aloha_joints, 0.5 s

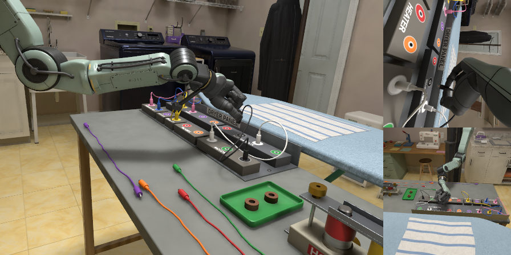R joints 70 24 76 35 -48 -104, 402 -673 94, 8 -79 -61, 100 8 2, 0, tips 23 40 128, 26 65 131, 8 54 76, -13 52 67. Torso joints 684. Base. Camera -463 -716 329, 93 22 -31, 25 -97 6
[1.230, 0.427, 1.323, 0.615, -0.837, -1.821, 0.00, 0.023, 0.040, 0.128, 0.026, 0.065, 0.131, 0.008, 0.054, 0.076, -0.013, 0.052, 0.067, 0.684, 0.000, 0.000, 0.000]

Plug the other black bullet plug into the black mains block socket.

[1.230, 0.433, 1.220, 0.698, -0.732, -1.951, 0.00, 0.025, 0.051, 0.123, 0.027, 0.055, 0.125, 0.008, 0.055, 0.075, -0.013, 0.052, 0.066, 0.684, 0.000, 0.000, 0.000]
